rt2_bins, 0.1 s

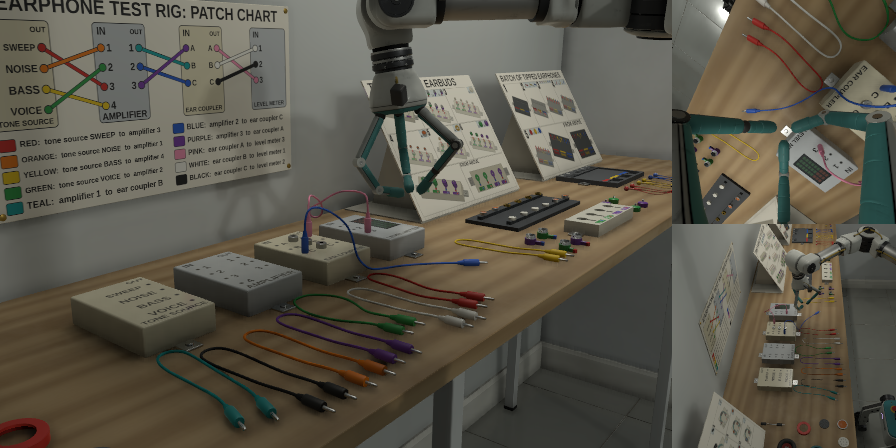R 607 -327 93, -15 -6 -99, 98 11 -15, 22, tips 0 -18 168, 15 9 167, -15 9 167. Base. Camera 68 509 318, 62 -75 -25, -77 -64 0

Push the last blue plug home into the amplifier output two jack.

0 124 121 123 128 130 141 222 128 128 128 128 128 128 128 128 128 128 128 128
